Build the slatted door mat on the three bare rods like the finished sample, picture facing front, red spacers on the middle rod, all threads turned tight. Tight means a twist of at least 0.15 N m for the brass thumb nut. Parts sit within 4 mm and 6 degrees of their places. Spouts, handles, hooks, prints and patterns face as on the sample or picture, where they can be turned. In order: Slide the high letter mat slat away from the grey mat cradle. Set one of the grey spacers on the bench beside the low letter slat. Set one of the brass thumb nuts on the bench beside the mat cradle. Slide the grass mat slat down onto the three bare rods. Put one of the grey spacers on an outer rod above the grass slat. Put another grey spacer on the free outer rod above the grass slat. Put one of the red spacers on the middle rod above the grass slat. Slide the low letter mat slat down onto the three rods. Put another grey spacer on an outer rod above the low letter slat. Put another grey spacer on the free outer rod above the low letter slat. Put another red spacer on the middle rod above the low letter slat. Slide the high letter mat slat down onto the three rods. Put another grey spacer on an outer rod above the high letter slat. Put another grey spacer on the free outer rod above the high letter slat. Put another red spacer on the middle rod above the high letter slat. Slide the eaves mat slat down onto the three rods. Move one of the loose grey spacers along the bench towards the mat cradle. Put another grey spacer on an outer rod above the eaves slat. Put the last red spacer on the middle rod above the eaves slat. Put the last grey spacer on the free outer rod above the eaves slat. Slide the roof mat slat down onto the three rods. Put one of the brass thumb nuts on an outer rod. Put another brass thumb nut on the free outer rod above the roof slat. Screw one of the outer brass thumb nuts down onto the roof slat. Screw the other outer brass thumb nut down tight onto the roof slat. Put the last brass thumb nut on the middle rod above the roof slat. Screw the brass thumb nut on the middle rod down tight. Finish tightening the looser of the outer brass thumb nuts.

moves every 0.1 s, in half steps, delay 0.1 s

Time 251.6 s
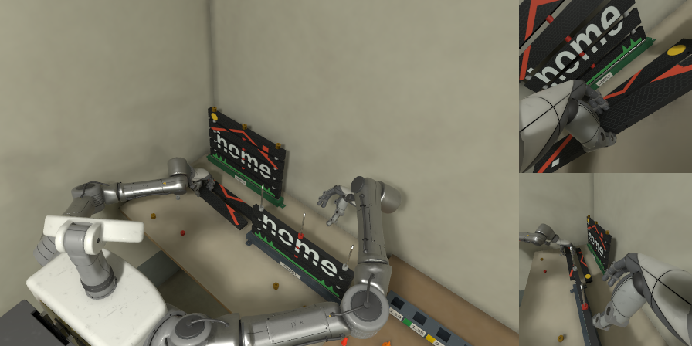C543 R562728455452588499499501600060t512511634i526589636m507586636r489543571e564695347 L452797540499600506430504429040t514479634i525423636m507422635r490422631e351756487

R469440499500544498500t502509500i500490500m500495500 L535442404519516504500t500463488
R469442499502544498500t501509500i500495500m500497500 L536442399521516501500t500463488
R469442501502544498500t500503500i500496500e490454467 L536442399520514499500t500463488e519502502
R469442501500544500500t501503500 L536444399521514493500t500463488e522508499
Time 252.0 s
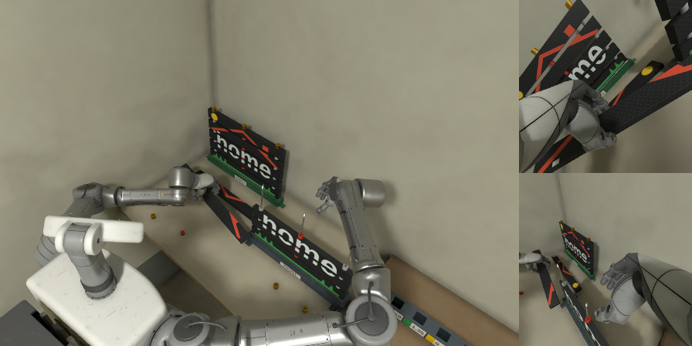C543 R556716456455588514530501595043t514521634i526580636m507579636r489543571e562686337 L460785521499597522422513438040t514479634i525423636m507422635r490422631e353756487

R467442501500544500500t500503499i500496499m500497499 L534444400523512482500t500463488e516524490
R467444499500544498500t500501500i500500499m500499500 L532446398523512474500t500463488e514538482
R469444499500542498500t500501500i500501500 L530444399524512470500t500463488e515546476
R473454500500536498500m500501500 L531446401525510468500t500463488e522552472
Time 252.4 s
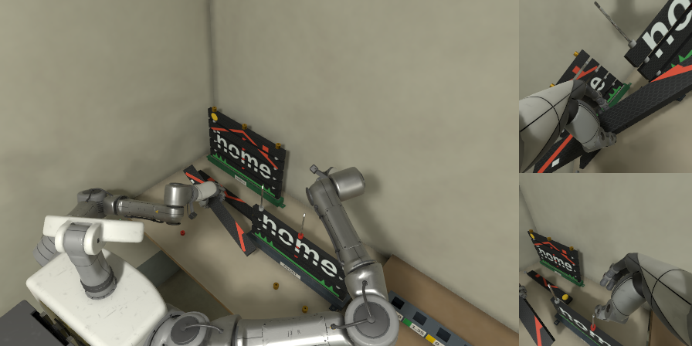C543 R550703457464589528561500579040t514522634i526579635m507578636r489543571e560678334 L468771498520589541422539451040t514479634i525423636m507422635r490422631e356763484

R482466502500526498500 L531446405525508466500t501463488
R490480500500514500500 L532450417525508466500t501463488
R496490499500506500500 L534450433524506464500t501463488
L535448447524502460500t501463488
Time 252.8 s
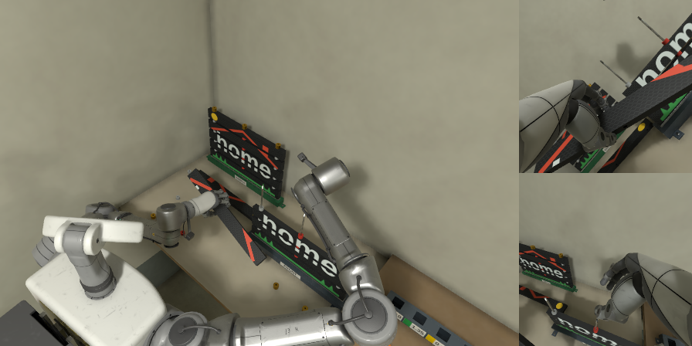C543 R548700457467589531568500573040t514523634i526579636m507579635r489543571e559675335 L475761484540575553432563462040t514479634i525423636m507422635r490422631e363775477

L538448459523500458500t501463488e531544464
L537448465525500457500t501463488e531538466
L538450467525500457500t501463488e531536466
L533458466523500456500t501463488e532538462
